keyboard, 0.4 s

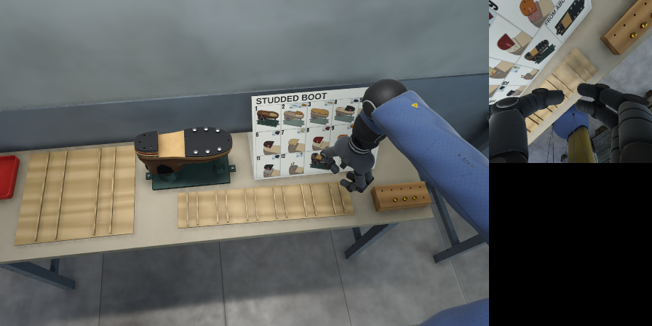R 298 945 448, -1 100 0, 72 1 -70, 19, tips 0 -22 158, 15 20 160, -15 20 161. Base. Camera 1898, 2 89 46, 100 -2 0

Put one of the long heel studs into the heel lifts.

> d73 f31 s10 e7
